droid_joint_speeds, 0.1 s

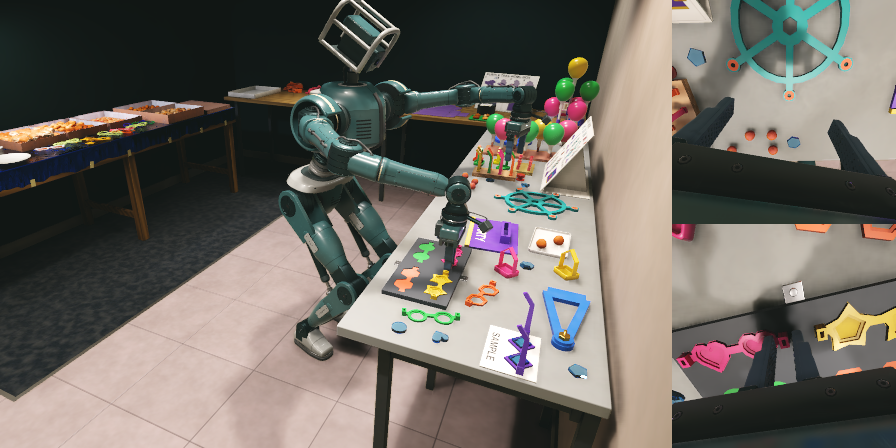R joints 86 35 -98 63 -88 79 13, 585 -273 736, 0 0 -100, 25 -97 0, 20. L joints 97 58 -88 86 93 -98 28, 501 360 883, 0 0 -100, 0 -100 0, 110. Torso joints 247. Base. Camera 1036 -1296 1349, -58 70 -42, 77 64 1

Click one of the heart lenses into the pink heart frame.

[0.24, 0.05, -0.03, 0.24, 0.09, 0.18, 0.00, 0.82, 0.02, -0.01, 0.01, -0.02, 0.01, -0.03, 0.00, 0.00, -0.015, 0.000, 0.000, 0.00]
